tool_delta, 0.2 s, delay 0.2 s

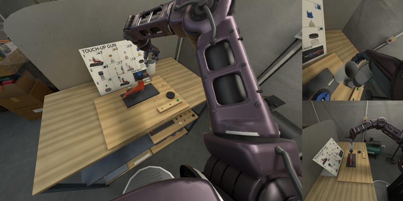R -1 295 516, 0 100 0, 73 0 68, 47, tips 10 9 104, 20 68 106, 5 68 105, -8 34 49, -18 33 44. Base. Camera 1380, 0 77 64, 100 0 0

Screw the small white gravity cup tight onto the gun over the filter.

R500500500501500508508t501496500i500504500m500504500r500500502l500500501 B500500500
